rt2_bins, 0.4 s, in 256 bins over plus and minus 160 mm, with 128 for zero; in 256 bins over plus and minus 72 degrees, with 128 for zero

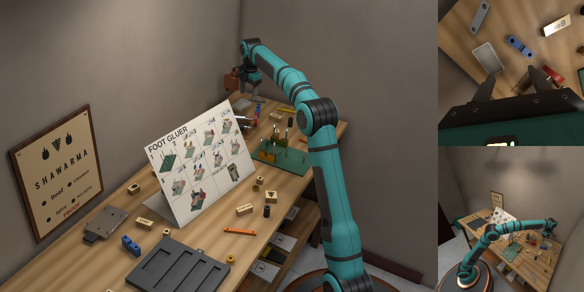R 760 -556 102, 0 0 -100, -94 34 0, 70. Base. Camera -43 1081 1110, 41 -70 -58, -86 -51 2

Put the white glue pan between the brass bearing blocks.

0 157 109 102 128 128 145 92 128 128 128
